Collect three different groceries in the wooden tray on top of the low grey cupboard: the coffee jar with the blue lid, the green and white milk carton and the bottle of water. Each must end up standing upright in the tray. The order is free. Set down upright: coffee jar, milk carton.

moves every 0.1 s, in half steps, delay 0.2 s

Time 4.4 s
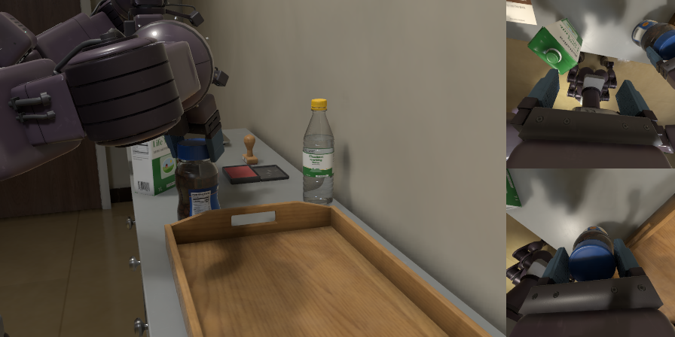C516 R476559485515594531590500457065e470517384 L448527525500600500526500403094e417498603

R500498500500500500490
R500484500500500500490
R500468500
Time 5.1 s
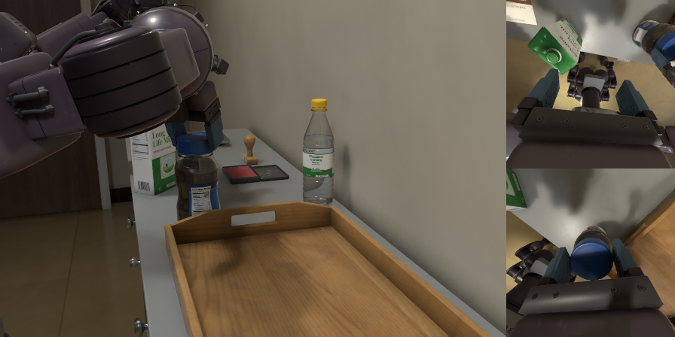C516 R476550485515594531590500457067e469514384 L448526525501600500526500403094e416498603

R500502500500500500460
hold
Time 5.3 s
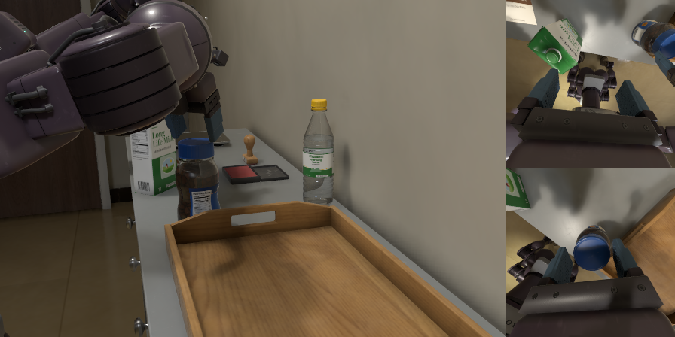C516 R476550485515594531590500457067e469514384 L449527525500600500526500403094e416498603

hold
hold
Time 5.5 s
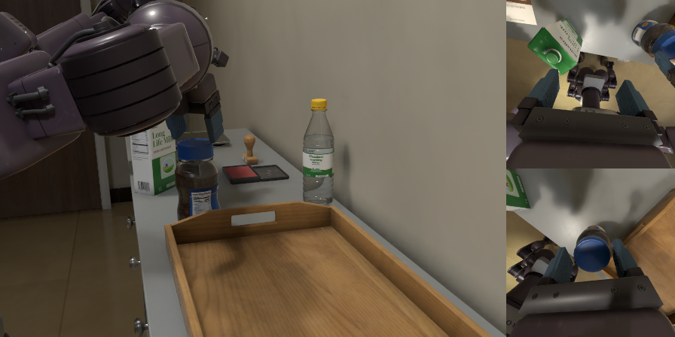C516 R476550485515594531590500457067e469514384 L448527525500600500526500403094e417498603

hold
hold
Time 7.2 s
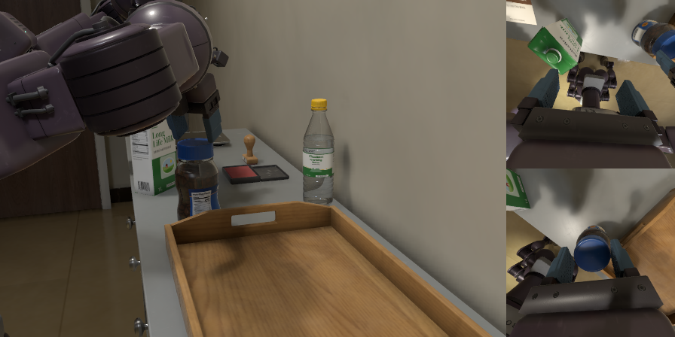C516 R476550485515594531590500457075e469514384 L448527525500600500526500403094e416498603

R500502500
R499518501
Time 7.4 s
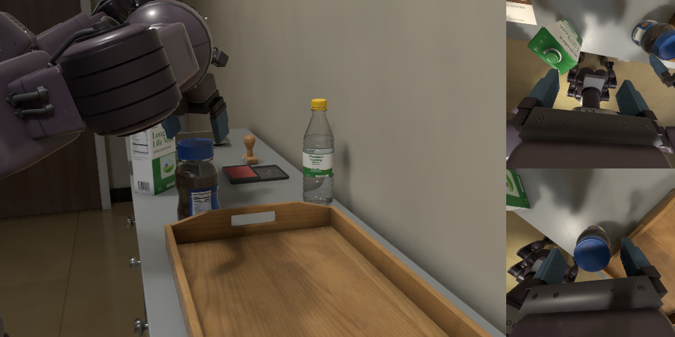C516 R476550485515594531590500457094e469514384 L448527525500600500526500403094e416498603

R497536500
R497540500
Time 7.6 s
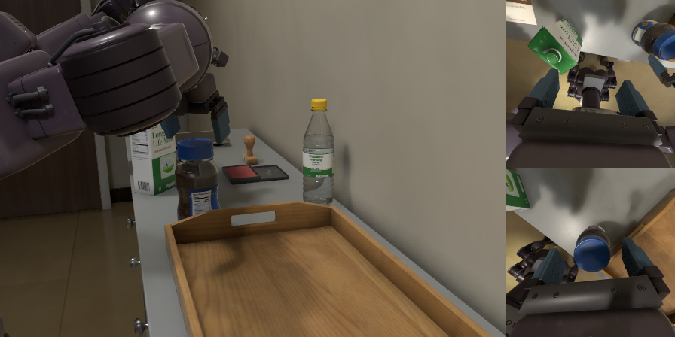C516 R476552485515594531590500457094e469515384 L448526525501600500526500403094e416498603

R499532499
R500518500
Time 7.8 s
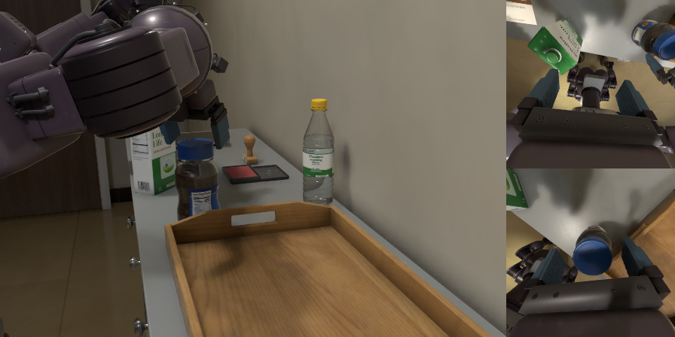C516 R476555485515594531590500457094e469516384 L448527525500600500526500403094e417498603

R500504500
hold
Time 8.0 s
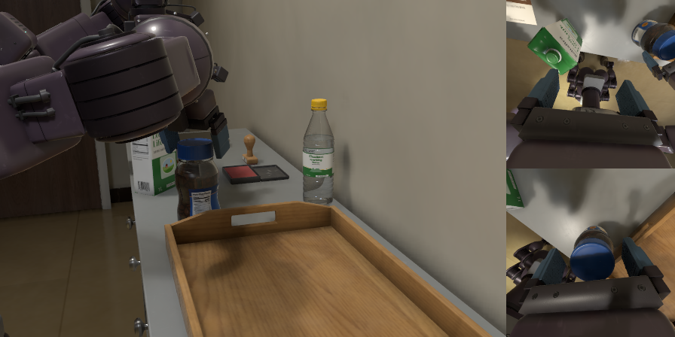C516 R476559485515594531590500457094e469517384 L448527525500600500526500403094e417498603

R500500500500500500460
R500500500500500500460
R500500500500500500460
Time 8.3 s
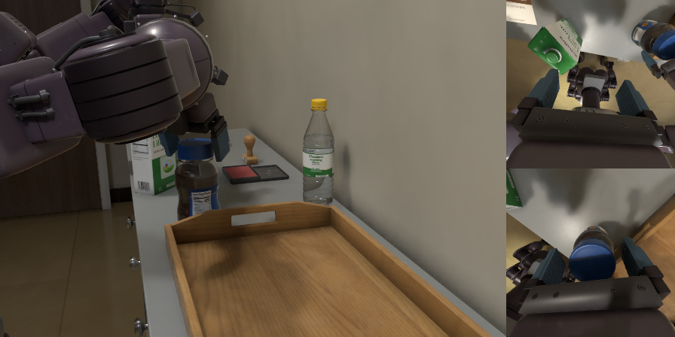C516 R476559485515594531590500457094e469517384 L448527525500600500526500403094e416498603

hold
R500500500500500500460
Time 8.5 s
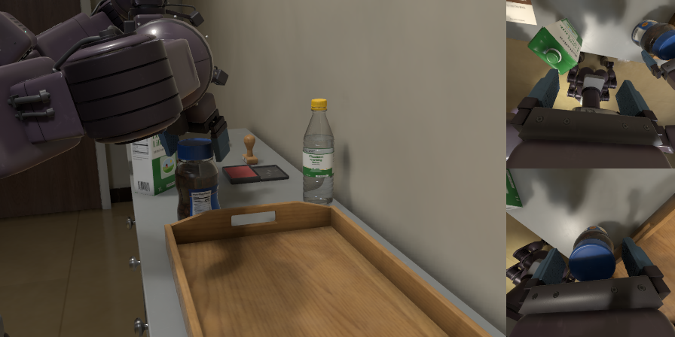C516 R476559485515594531590500457074e469517384 L448527525500600500526500403094e416498603

R500500500500500500460
R500498500500500500490
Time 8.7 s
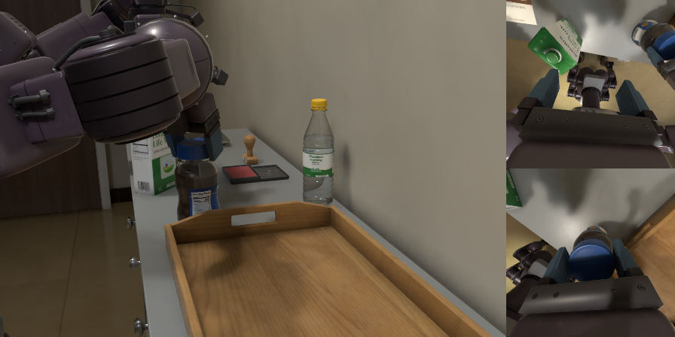C516 R476559485515594531590500457065e469517384 L448527525500600500526500403094e416498603

R500484500500500500490
R500468500500500500490e499494501
R500456500e499492501
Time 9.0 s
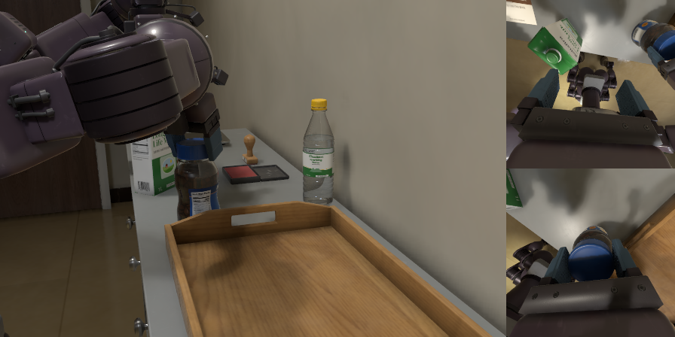C516 R476558485515594531590500457064e469516384 L449527525500600500526500403094e417498603

R499456499
R500470500
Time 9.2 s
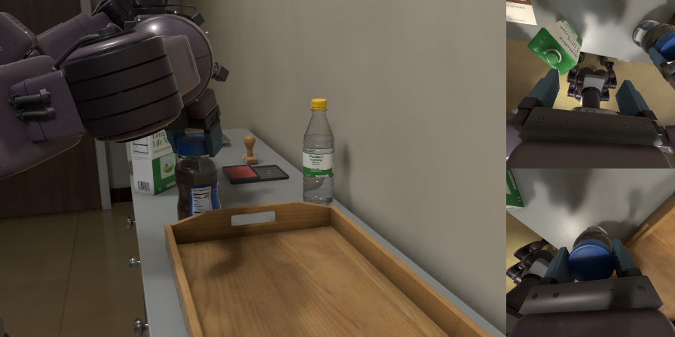C516 R476555485515594531590500457064e469516384 L449526525501600500526500403094e417498603

hold
hold
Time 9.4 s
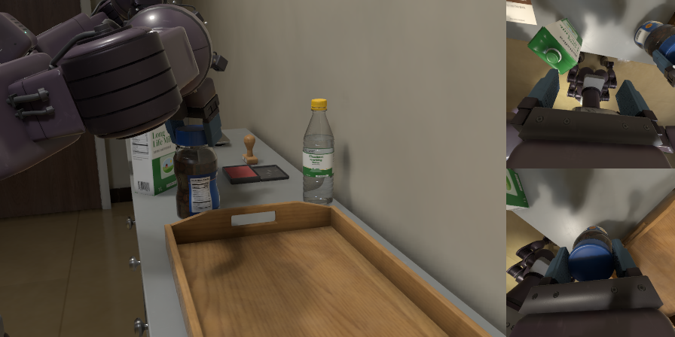C516 R476550485515594531590500457064e469514384 L449527526500600500526500403094e417498603

R500498500
R500494500
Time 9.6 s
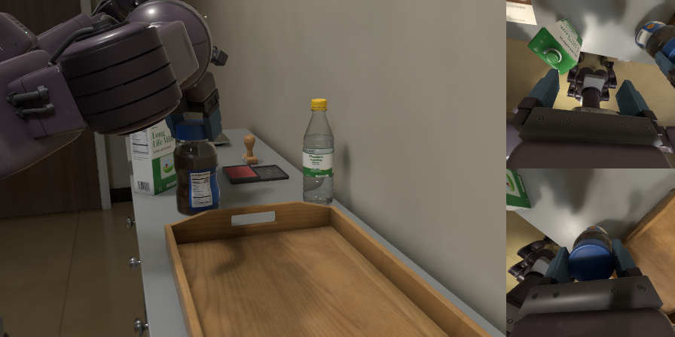C516 R476550485515594531590500457064e469514384 L448526525501600500526500403094e417498603

R501474496
R504452490
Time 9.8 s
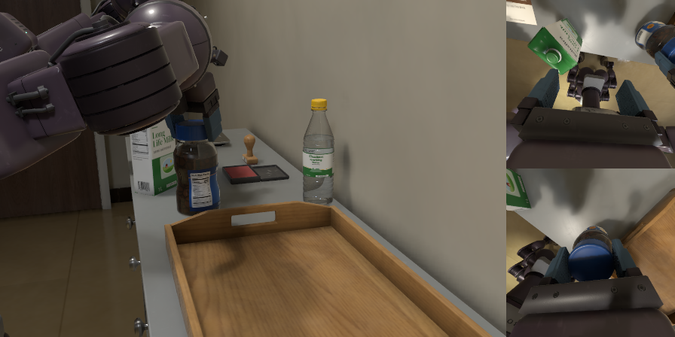C516 R476550485515594531590500457064e469514384 L449527525500600500526500403094e417498603

R512442478
R520444464e485490472
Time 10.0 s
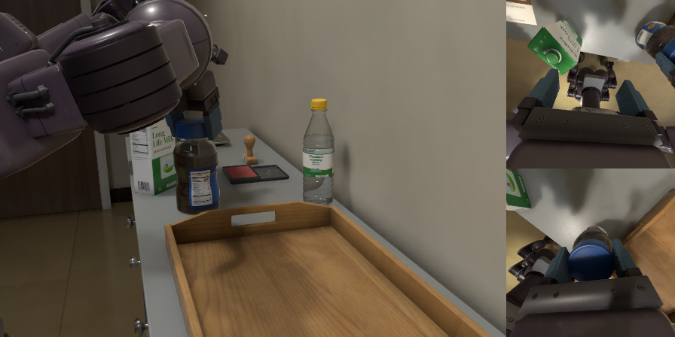C516 R476547484514594531590500457064e468512384 L449527526500600500526500403094e417498603

R529462445e480502454
R537486430
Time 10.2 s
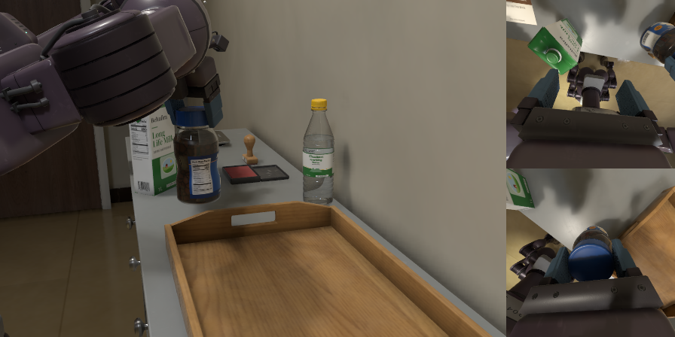C516 R478540481514594531590500457064e466511381 L448526526501600500526500403094e417498603

R544496416
R547498407
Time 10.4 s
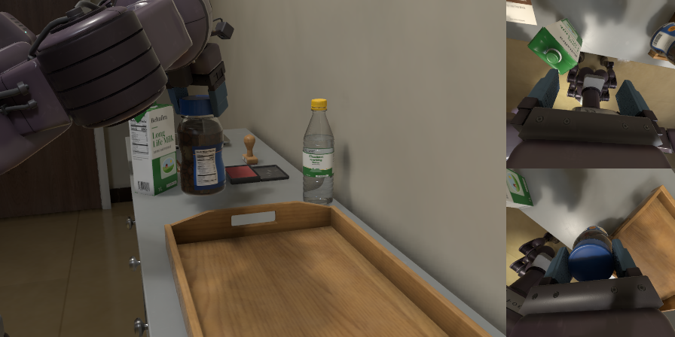C516 R482537473514594531590500457064e463511374 L448527526500600500526500403094e416498603

R548496403
R551496403499500499500e458512440
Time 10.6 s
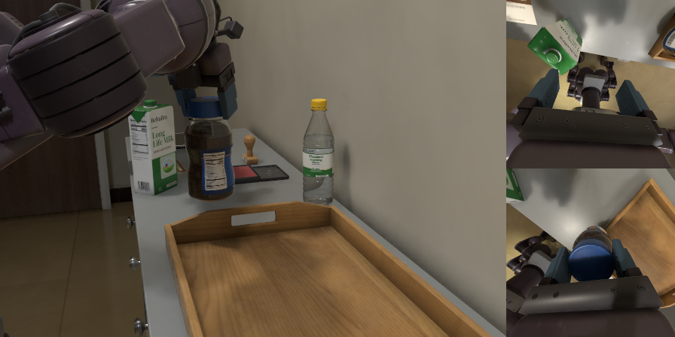C516 R486537465514594531590501457064e459512366 L449527526500600500526500403094e416498603

R551500403e458514442
R551506403
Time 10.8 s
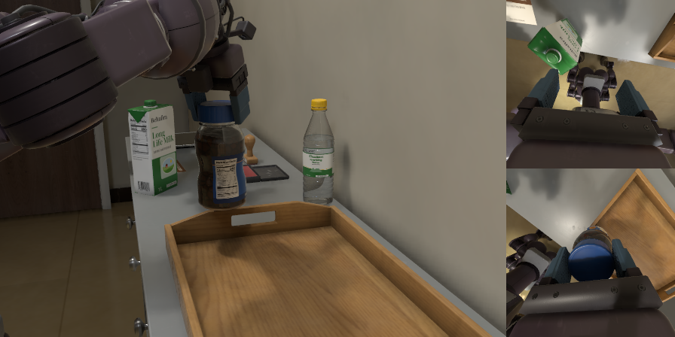C516 R493537452514594531590500457064e454513360 L448526525501600500526500403094e416498603

R550514404
R547524407
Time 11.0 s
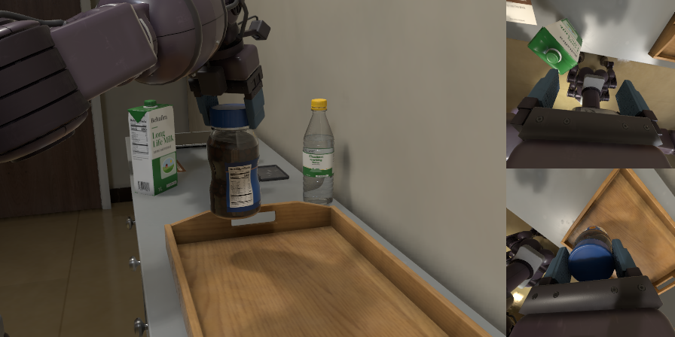C516 R497538444514594531590500457064e449514354 L449527525500600500526500403094e417498603

R542540416
R536552428
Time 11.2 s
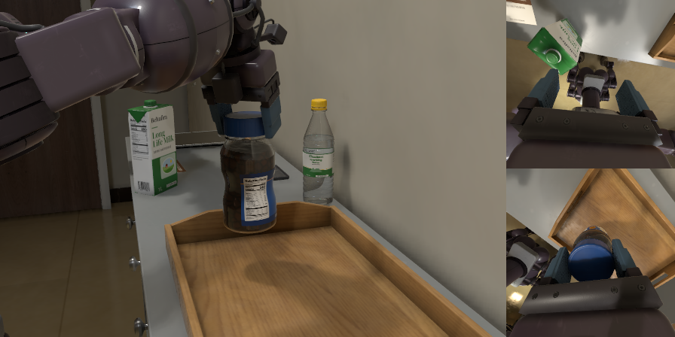C516 R502540433514594531590500457064e445515350 L449527525500600500526500403094e417498603

R523556451
R512550473
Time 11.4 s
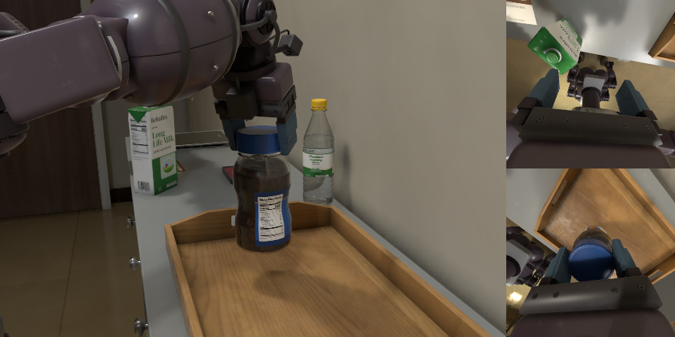C516 R508547423514594531590500457064e442515347 L449527525500600500526500403094e417498603

R504538490
R500526497
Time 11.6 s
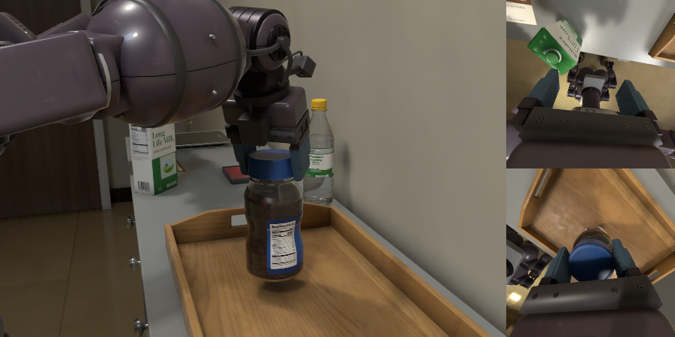C516 R509553419514594531590500457064e440516345 L449527525500600500526500403094e417498603

R499512501
hold
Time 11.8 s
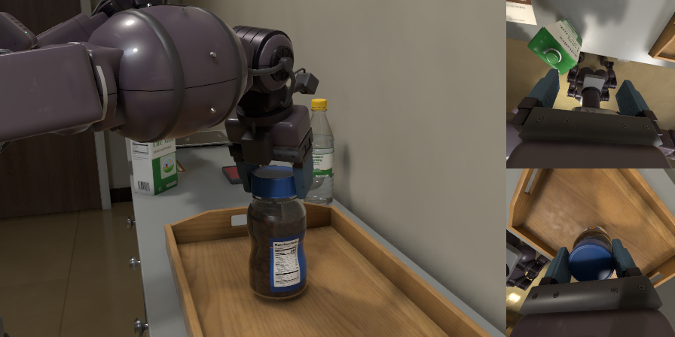C516 R510556419515594531590500457064e440516345 L449527525500600500526500403094e417498603

hold
hold
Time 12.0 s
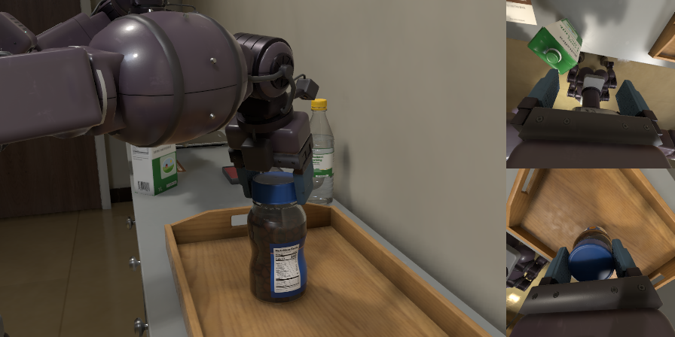C516 R509556419515594531590500457064e440516345 L448526525501600500526500403094e417498603

R500498500500500500500
hold
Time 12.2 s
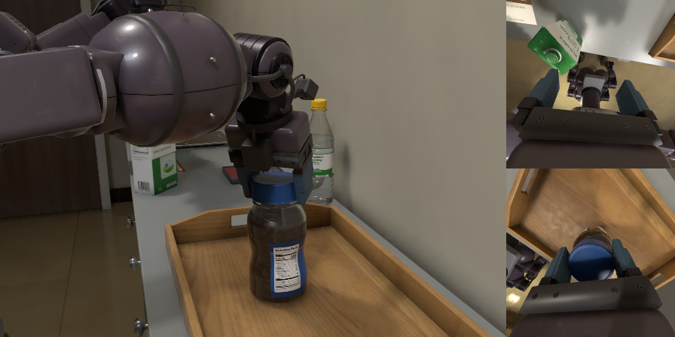C516 R509556419515594531590500457064e440516345 L448527526500600500526500403094e417498603

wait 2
R500496500
hold
